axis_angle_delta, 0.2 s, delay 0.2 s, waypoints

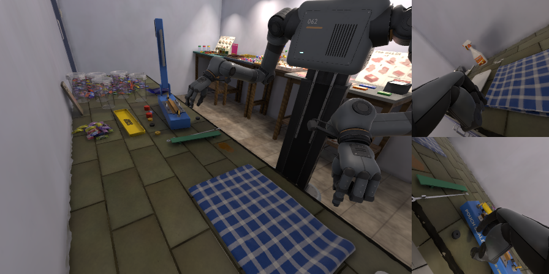R 421 -418 69, 15 -21 -97, 99 1 15, 37, tips 17 21 124, 26 74 125, 6 76 125, -13 40 67. L 599 253 72, 30 15 -94, -85 -40 -34, 0, tips 24 -44 81, 24 -47 124, 6 -44 75, -13 -41 67. Base. Camera 1031 228 395, -64 -59 -50, -69 72 4

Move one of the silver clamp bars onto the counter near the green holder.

right position: 0.6 -1.4 0.9; rotation: 0.39 0.04 -0.92 4.9; gripper: 1.9; thumb: 0.0 0.9 0.0; index: -0.1 -1.0 0.0; middle: 0.0 -1.2 0.0; ring: 0.0 0.0 0.0
left position: 0.0 0.0 0.0; rotation: 0.71 -0.66 0.23 0.1; thumb: 0.0 0.0 0.0; index: 0.0 0.1 0.0; middle: 0.0 0.0 0.1; ring: 0.0 0.0 0.0
base: 0.0 0.0 0.0
